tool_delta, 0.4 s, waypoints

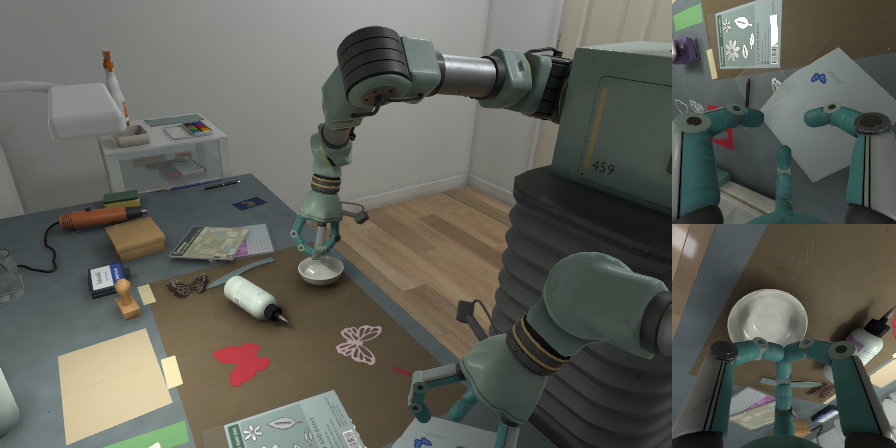R -51 514 868, -17 97 -14, -78 -23 -58, 0, tips 0 -8 132, 7 4 133, -7 4 132. L 127 475 391, -50 87 7, 55 25 80, 49, tips 0 32 133, 28 -16 133, -28 -16 133. Camera 1325, 0 45 89, 100 1 0

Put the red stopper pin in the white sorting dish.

R500494528494495516500t500503498i497499498m503498497 L500500500500500500501t500500500i500500500m499500500
